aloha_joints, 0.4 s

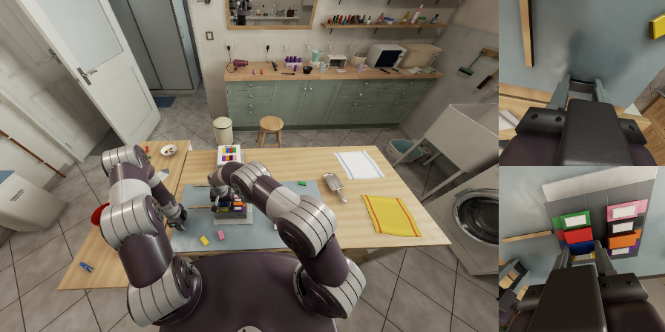R joints -40 43 42 56 0 39 39, 420 116 86, 0 1 -100, 1 -100 -1, 44. L joints 25 50 21 109 -6 0 -104, 352 325 26, 0 0 -100, -100 -8 0, 44. Torso joints 778. Base. Camera 20 0 850, 65 -2 -76, -3 -100 0
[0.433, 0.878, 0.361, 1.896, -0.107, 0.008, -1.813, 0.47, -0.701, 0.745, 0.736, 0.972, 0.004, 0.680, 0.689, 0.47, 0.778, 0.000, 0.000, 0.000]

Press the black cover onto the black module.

[0.434, 0.880, 0.342, 1.912, -0.097, 0.009, -1.819, 0.35, -0.702, 0.737, 0.737, 0.977, 0.003, 0.684, 0.690, 0.60, 0.778, 0.000, 0.000, 0.000]
